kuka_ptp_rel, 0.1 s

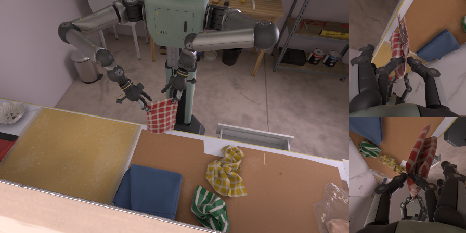R joints 85 48 -87 114 -56 6 -52, 503 -53 1132, 8 58 -81, -86 -37 -35, 0, tips 0 -9 146, 23 77 145, 0 8 148, -23 77 146. L joints 112 33 -108 137 -63 -14 46, 433 61 1147, 33 -23 -92, 81 57 15, 0, tips 0 6 144, 23 -77 145, 0 -11 147, -23 -84 143. Torso joints 894. Base. Camera 1156 227 1979, -59 -13 -79, -22 98 1

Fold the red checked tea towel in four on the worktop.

R: PTP_REL {A1 -0.52, A2 1.04, A3 0.33, A4 1.63, A5 0.45, A6 -0.93, A7 2.20}
L: PTP_REL {A1 0.05, A2 0.04, A3 0.01, A4 0.15, A5 -0.02, A6 0.25, A7 -1.74}
